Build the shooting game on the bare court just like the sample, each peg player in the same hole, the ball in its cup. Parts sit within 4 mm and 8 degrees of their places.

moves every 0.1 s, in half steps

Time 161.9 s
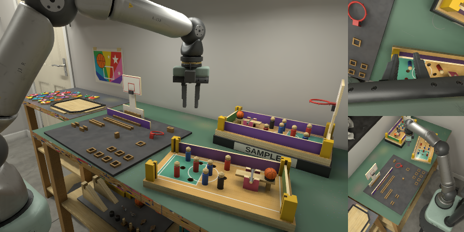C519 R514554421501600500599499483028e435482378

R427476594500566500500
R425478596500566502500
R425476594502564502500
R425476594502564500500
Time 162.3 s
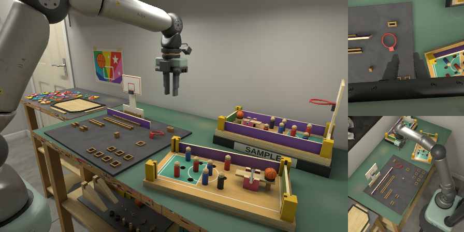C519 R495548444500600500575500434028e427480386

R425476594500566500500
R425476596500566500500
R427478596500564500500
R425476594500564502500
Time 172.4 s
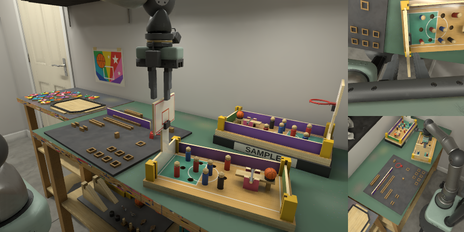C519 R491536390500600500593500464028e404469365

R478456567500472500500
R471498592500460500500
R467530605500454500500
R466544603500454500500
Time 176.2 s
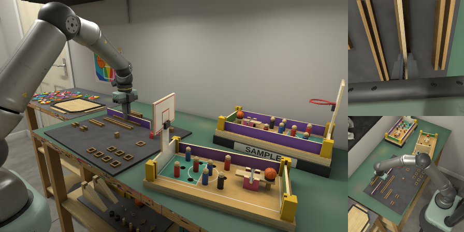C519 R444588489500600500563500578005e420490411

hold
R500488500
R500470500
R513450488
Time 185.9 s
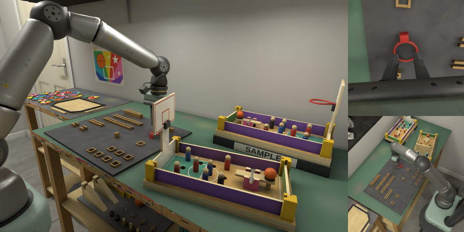C519 R483583450494600493413498549028e414489413

R500500500500500500531
hold
hold
hold
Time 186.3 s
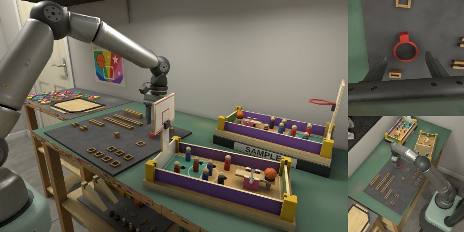C519 R483583450494600493413498549074e414489413

R500510500
R500530500498500496500
R500542498
R498540498498500498500
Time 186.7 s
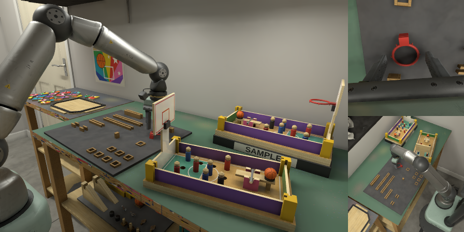C519 R483589450496600492413500549074e414491415

R500526498
hold
R500502498
hold
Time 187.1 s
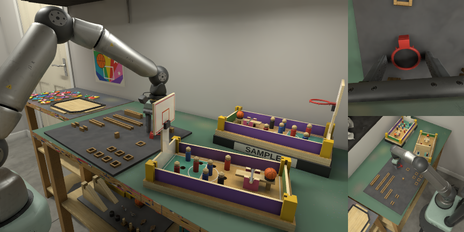C519 R483592450496600492413501549074e415492416

R500500500
R500500500500500500460
R500500500500500500460
R500500500500500500460
R500500500500500500490
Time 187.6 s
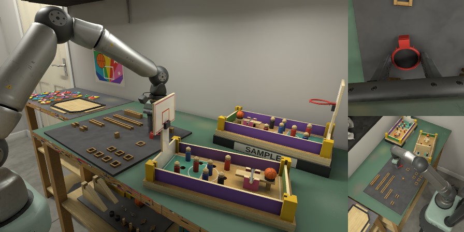C519 R483592450496600492413501549055e415492416

R500490500500500500490
R500470500500500500490
R516452496502480500500
R545440486502444500500
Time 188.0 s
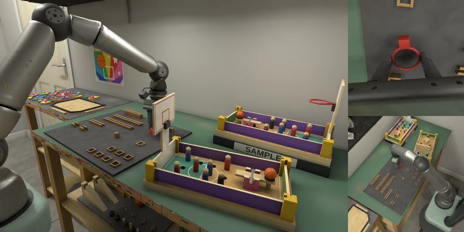C519 R484586450497600492410501544055e414490414

R568442479504416500500
R576454476504404500500
R578462476506402499500
R578468476506400501500
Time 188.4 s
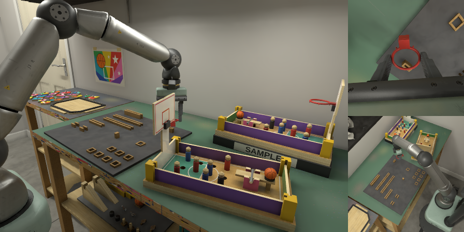C519 R498576445502600494401501486055e423489407

R578470476504400501500
R578470476502400504500
R573470475502398504500
R569472473502398504500
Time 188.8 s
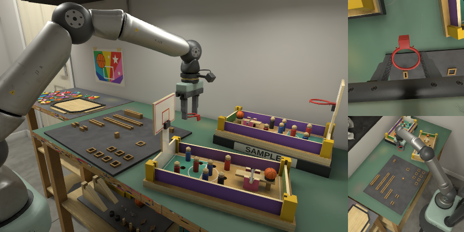C519 R517568439502600499446500416055e436492401

R559470471502400504500
R548470466501400506500
R534470462499400506500
R521470457499400504500
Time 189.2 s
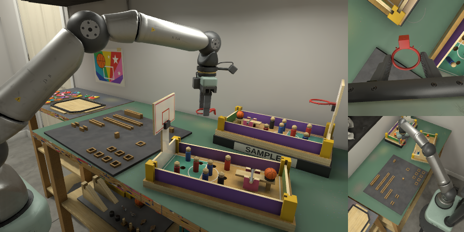C519 R528561432498600500519500402055e447497394

R508470451499400504500
R495468446496400502500
R483470442496400502500
R470468437496400502500
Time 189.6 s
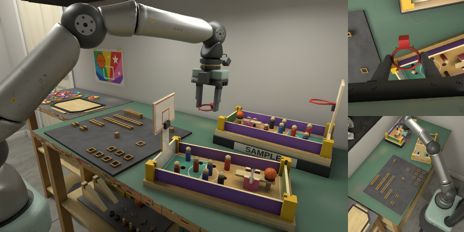C519 R527555420497600496581500442055e446493386

R462468434494400503500
R456468435494400501500
R455470433494400501500
R457470433494400499500
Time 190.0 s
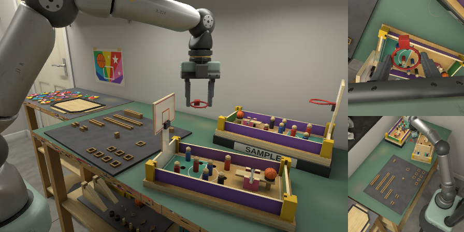C519 R518548406502600491599500514055e434481375

R458474435496400499500
R456478435496400499500
R458494441496406499500
R465516448498418498500
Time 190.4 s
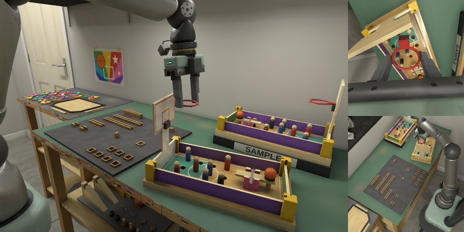C519 R510544393509599492570499572055e419473366

R475530463500442498500
R488530483500472498500
R498522498
R502510500500498500500
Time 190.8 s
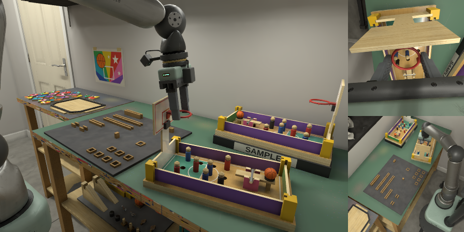C519 R505550387513599495540499592055e413471363

R500502498
hold
hold
R495500505
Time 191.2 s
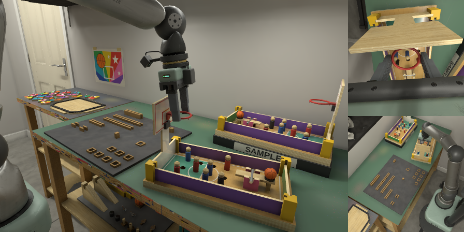C519 R505550387513599495540499592055e413471363

R491500507
R491504505
R494508503
R498510502
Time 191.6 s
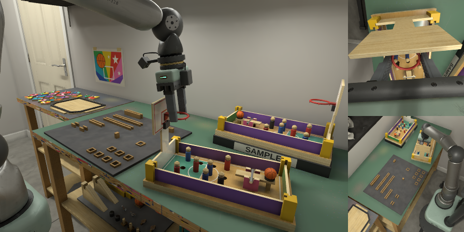C519 R504551388513599495540499592055e412471363

R500512500
R502516500
R504518498
R504518498
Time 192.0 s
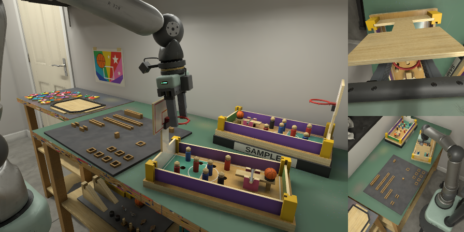C519 R504554388513599495540499592055e413471364

R502514500
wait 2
R500500500
hold
R500500500500500500519
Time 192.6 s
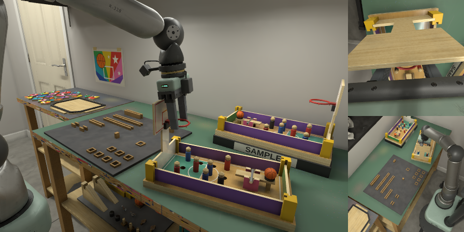C519 R504556388513599495540499592055e414471364

hold
hold
hold
R500496500
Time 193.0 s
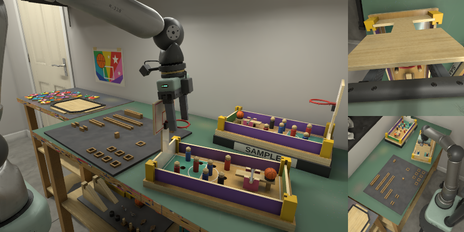C519 R504556388513599495540499592074e414471364

R500478500
R500456500
R500430500
R500410500
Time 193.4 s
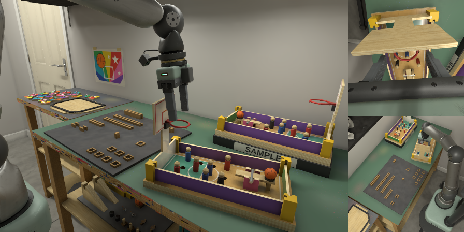C519 R504547388513599495540499592074e412471363

R500406500
R500412500
R500436500
R500460500
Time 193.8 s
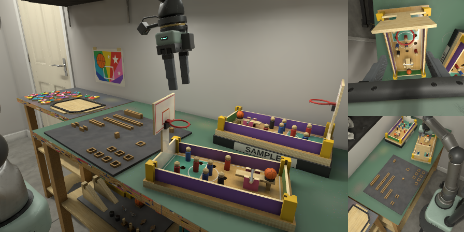C519 R504528388514599495540499592074e410470363

R500482500
hold
hold
hold
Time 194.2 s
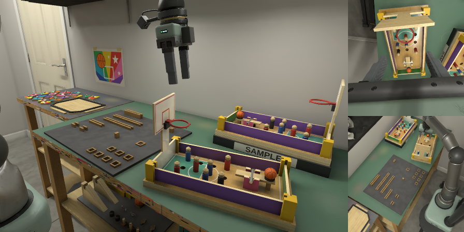C519 R504526388513599495540499592074e410470363

hold
hold
hold
hold
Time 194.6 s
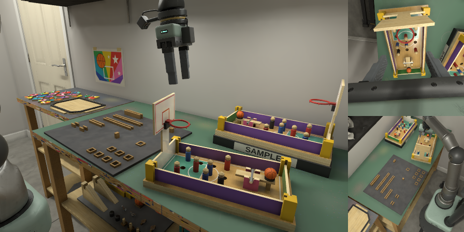C519 R504526388513599495540499592074e410470363

hold
hold
hold
hold
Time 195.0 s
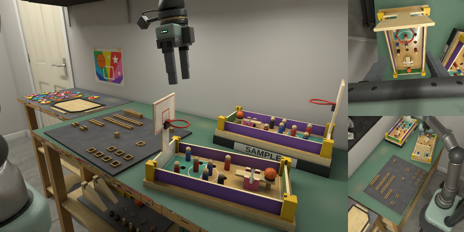C519 R504526388513599495540499592074e410470363

done
